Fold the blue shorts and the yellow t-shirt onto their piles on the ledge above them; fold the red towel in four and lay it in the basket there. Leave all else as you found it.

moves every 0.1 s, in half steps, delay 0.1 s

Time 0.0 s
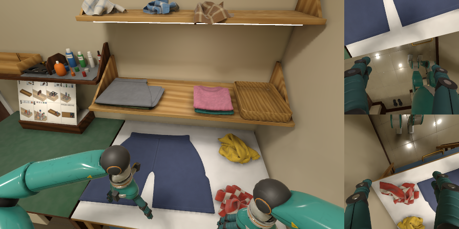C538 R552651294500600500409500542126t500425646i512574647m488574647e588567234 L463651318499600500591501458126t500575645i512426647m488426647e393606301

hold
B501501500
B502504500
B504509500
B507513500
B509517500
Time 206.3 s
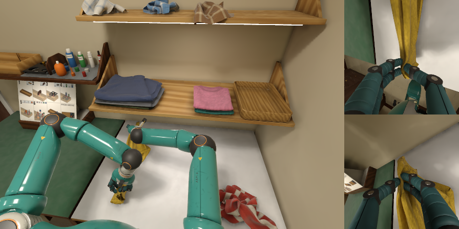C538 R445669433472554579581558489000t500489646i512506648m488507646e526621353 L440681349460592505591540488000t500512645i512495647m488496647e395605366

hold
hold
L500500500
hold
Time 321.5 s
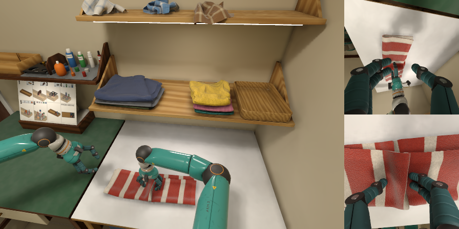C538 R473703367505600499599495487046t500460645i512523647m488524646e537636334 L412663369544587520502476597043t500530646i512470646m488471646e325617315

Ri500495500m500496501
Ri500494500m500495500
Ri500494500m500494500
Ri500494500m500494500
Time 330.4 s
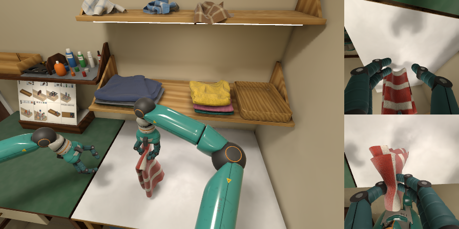C538 R477643364500600500599500487007t500471644i512495643m488495644e539604328 L412663369544587520502476597043t500530646i512470646m488471646e325617315

hold
hold
hold
hold
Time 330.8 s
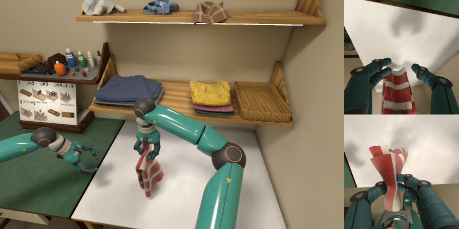C538 R477643364500600500599500487007t500471644i512495643m488495644e539604328 L412663369544587520502476597043t500530646i512470646m488471646e325617315

hold
hold
hold
hold
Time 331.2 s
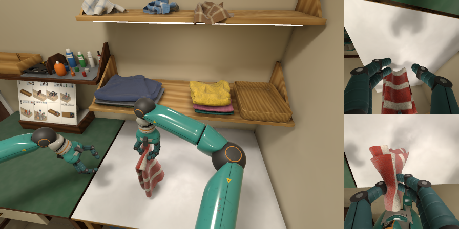C538 R477643364500600500599500487007t500471644i512495643m488495644e539604328 L412663369544587520502476597043t500530646i512470646m488471646e325617315

hold
hold
hold
hold
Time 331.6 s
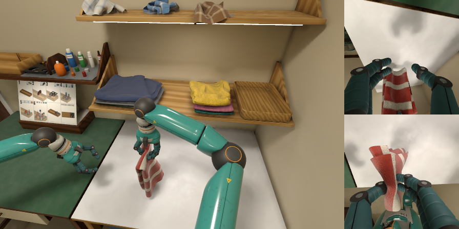C538 R477643364500600500599500487007t500471644i512495643m488495644e539604328 L412663369544587520502476597043t500530646i512470646m488471646e325617315

hold
hold
hold
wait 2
R501500498500502500500 B501499502
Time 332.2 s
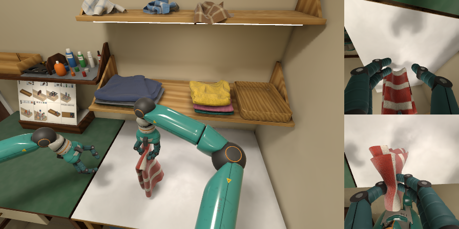C538 R477643364500600500599500487007t500471644i512495643m488495644e539604328 L412663369544587520502476597043t500530646i512470646m488471646e325617315

R504500498 B501498504
R508500496500502500500 B501498506
R508500494500504500500 B501497508
R506498492500504500500 B502496510
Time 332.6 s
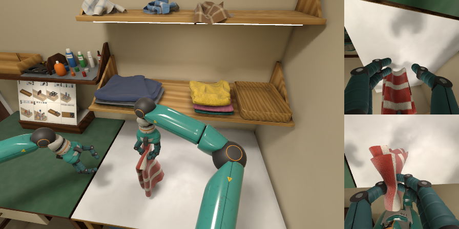C538 R478643364500600500599500487007t500471644i512495643m488495644e540604329 L411663369544588521501476597043t500530646i512470646m488471646e325617314

R509498492499504502500 B503496512
R513500490499506502500 B503495513
R513500490500506500500 B503495514
R514498489500506500500 B503494516
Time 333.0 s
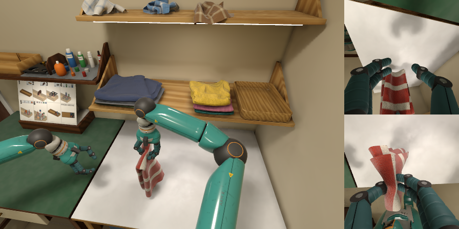C538 R477644364500600500599500486007t500471644i512495643m488495644e542604332 L408663368543587522497476597043t500530646i512470646m488471646e325617311

R516498487500508500500 B503493518
R516500487500508500500 B504493519
R519500487500508500500 B504493519
R517500485500508500500 B504493520
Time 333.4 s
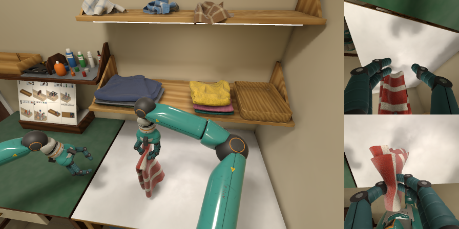C538 R477643364500600500599500486007t500471644i512495643m488495644e544604336 L405663367542587525492476597043t500530646i512470646m488471646e325617305

R518500484500508500500 B504492522
R518500484500510500500 B505492523
R521500484500510500500 B505491523
R521500484500508500500 B505491523
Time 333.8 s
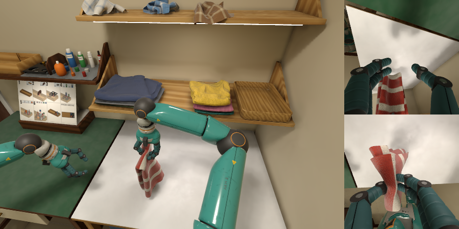C538 R477643364500600500599500486007t500471644i512495643m488495644e546604342 L400663365540587528486476596043t500530646i512470646m488471646e324617298

R521498484499510502500 B505491524
R520498482499510502500 B505492524
R518500484500508500500 B504492524
R518500484500510500500 B504491523
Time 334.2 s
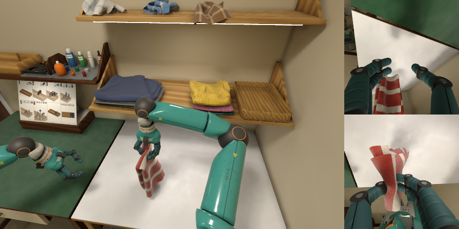C538 R477643364500600500599500486007t500471644i512495643m488495644e548603348 L396663363538587530479476595043t500530646i512470646m488471646e325617291

R520498482500510500500 B505491523
R523498485500508500500 B505492523
R519500487500508500500 B505492522
R515500484498508499500 B504492521
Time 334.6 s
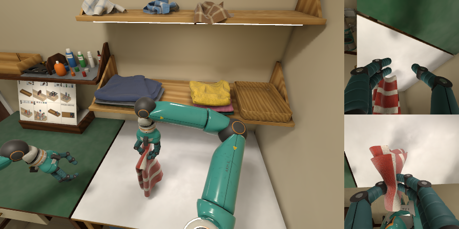C538 R477643365500600500599500487007t500471644i512495643m488495644e549603354 L391663361535587533472476593043t500530646i512470646m488471646e326617283

R518500484498508499500 B504492520
R519500487500508500500 B504493519
R514500489500508500500 B504494518
R513500487500506500500 B503494517
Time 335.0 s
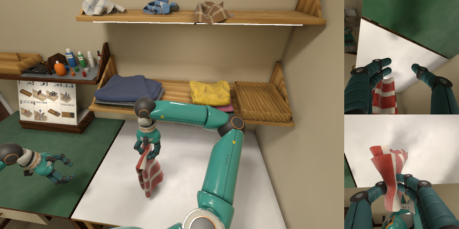C538 R478643364500600500599500486007t500471644i512495643m488495644e550603360 L388663358533587535466476591043t500530646i512470646m488471646e327617277

R512498489500506500500 B503494516
R513498490500506500500e516492490 B503495514
R512500492500506500500 B502496512
R508500494500504500500 B502496510
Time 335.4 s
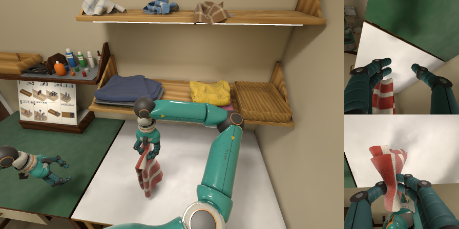C538 R477643365500600500599500486007t500471644i512495643m488495644e550602364 L385663357532587537462476589043t500530646i512470646m488471646e329617272

R505498494 B502497509
R507498495500502500500 B501497507
B501498505
R503500497500502500500
